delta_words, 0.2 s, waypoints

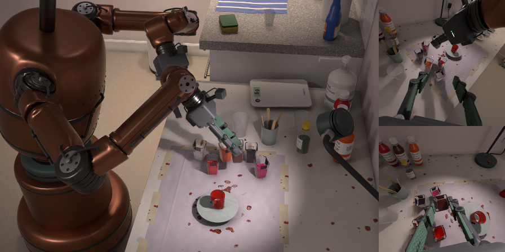R 96 936 995, 61 77 -18, -5 -19 -98, 38. L -38 907 1144, 34 70 -63, -88 0 -47, 69. Camera 1073, -3 65 76, 100 4 0

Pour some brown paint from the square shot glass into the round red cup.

R left 4 up 9 near 22 tipnear 4 ccw 10 close 8 L right 7 down 2 near 48 tipaway 0
